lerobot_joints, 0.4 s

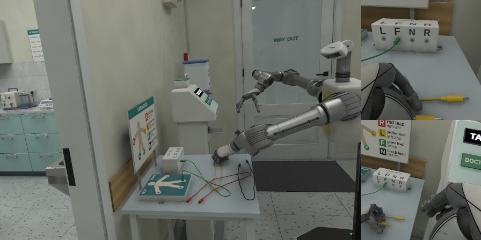R joints 64 85 -45 124 -98 59 -111, 525 -193 276, 0 42 -91, 100 0 0, 104, tips 9 -10 133, 25 112 135, 6 113 135, -11 113 131. L joints 69 34 -96 101 14 -64 152, 688 -24 7, 26 -51 -82, -89 -47 1, 10, tips 17 -32 122, 18 -70 123, 7 -47 80, -11 -43 71. Torso joints 657. Base. Camera 392 1563 652, 31 -92 -23, -95 -30 -8
{"right_j1.pos": 63.6, "right_j2.pos": 84.5, "right_j3.pos": -45.2, "right_j4.pos": 123.7, "right_j5.pos": -98.2, "right_j6.pos": 59.2, "right_j7.pos": -111.2, "right_grip.pos": 100, "right_thumb_x.pos": 8.8, "right_thumb_y.pos": -10.0, "right_thumb_z.pos": 133.1, "right_index_x.pos": 24.9, "right_index_y.pos": 112.3, "right_index_z.pos": 134.9, "right_middle_x.pos": 6.5, "right_middle_y.pos": 112.7, "right_middle_z.pos": 135.3, "right_ring_x.pos": -11.4, "right_ring_y.pos": 113.1, "right_ring_z.pos": 131.3, "left_j1.pos": 69.0, "left_j2.pos": 34.1, "left_j3.pos": -96.4, "left_j4.pos": 100.5, "left_j5.pos": 13.8, "left_j6.pos": -63.7, "left_j7.pos": 151.6, "left_grip.pos": 10, "left_thumb_x.pos": 16.6, "left_thumb_y.pos": -31.7, "left_thumb_z.pos": 121.9, "left_index_x.pos": 18.3, "left_index_y.pos": -69.8, "left_index_z.pos": 123.1, "left_middle_x.pos": 6.5, "left_middle_y.pos": -46.6, "left_middle_z.pos": 80.2, "left_ring_x.pos": -10.9, "left_ring_y.pos": -43.5, "left_ring_z.pos": 70.9, "t1.pos": 656.6, "forward.pos": 0.0, "left.pos": 0.0, "turn_left.pos": 0.0}

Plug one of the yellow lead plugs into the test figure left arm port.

{"right_j1.pos": 63.6, "right_j2.pos": 84.5, "right_j3.pos": -45.2, "right_j4.pos": 123.6, "right_j5.pos": -98.1, "right_j6.pos": 59.2, "right_j7.pos": -111.3, "right_grip.pos": 100, "right_thumb_x.pos": 8.8, "right_thumb_y.pos": -9.9, "right_thumb_z.pos": 133.1, "right_index_x.pos": 24.9, "right_index_y.pos": 112.2, "right_index_z.pos": 134.9, "right_middle_x.pos": 6.5, "right_middle_y.pos": 112.7, "right_middle_z.pos": 135.4, "right_ring_x.pos": -11.4, "right_ring_y.pos": 113.1, "right_ring_z.pos": 131.4, "left_j1.pos": 66.6, "left_j2.pos": 33.7, "left_j3.pos": -93.9, "left_j4.pos": 100.1, "left_j5.pos": 12.8, "left_j6.pos": -64.4, "left_j7.pos": 149.2, "left_grip.pos": 0, "left_thumb_x.pos": 18.0, "left_thumb_y.pos": -40.5, "left_thumb_z.pos": 122.6, "left_index_x.pos": 19.3, "left_index_y.pos": -61.5, "left_index_z.pos": 124.1, "left_middle_x.pos": 6.5, "left_middle_y.pos": -46.7, "left_middle_z.pos": 80.4, "left_ring_x.pos": -10.9, "left_ring_y.pos": -43.6, "left_ring_z.pos": 71.0, "t1.pos": 656.2, "forward.pos": 0.1, "left.pos": -0.1, "turn_left.pos": 0.0}
